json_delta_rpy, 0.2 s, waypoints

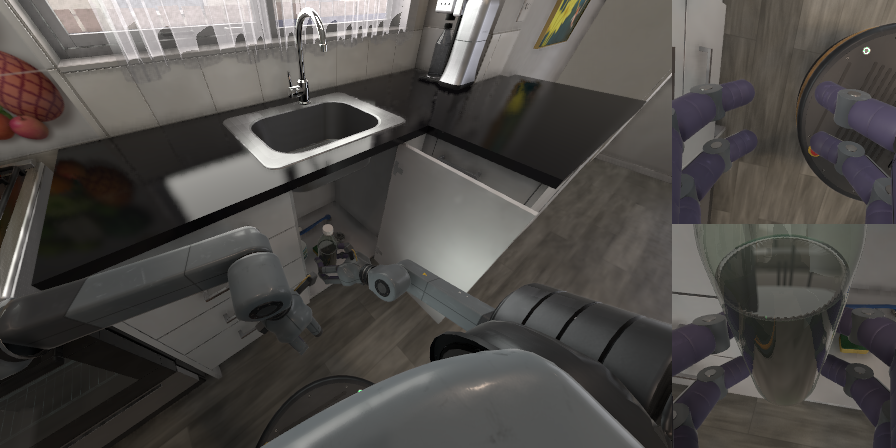R 546 -215 589, 83 32 -45, 36 -93 0, 51, tips 22 -35 175, 22 35 175, -22 37 175, -22 -36 175. L 349 -39 682, 12 -12 -99, -94 -35 -7, 44, tips 22 32 176, 22 -32 176, -22 -31 176, -22 32 176. Camera 122 -36 1251, 62 -31 -72, -45 -89 0

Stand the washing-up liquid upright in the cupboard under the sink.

{"right": {"position": {"x": -0.5, "y": -0.5, "z": -36.3}, "rotation": {"roll": -0.2, "pitch": -0.2, "yaw": 0.3}, "grip": 0.24, "thumb": {"thumb_x": 0.2, "thumb_y": 20.1, "thumb_z": -5.8}, "index": {"index_x": 1.0, "index_y": -28.7, "index_z": -8.2}, "middle": {"middle_x": 0.0, "middle_y": -32.0, "middle_z": -10.0}, "ring": {"ring_x": 0.0, "ring_y": 32.0, "ring_z": -10.0}}, "left": {"position": {"x": -0.1, "y": 0.0, "z": -37.3}, "index": {"index_x": 0.0, "index_y": -0.1, "index_z": -0.4}, "middle": {"middle_x": 0.0, "middle_y": -0.3, "middle_z": 0.1}, "ring": {"ring_x": 0.0, "ring_y": 0.1, "ring_z": 0.7}}}
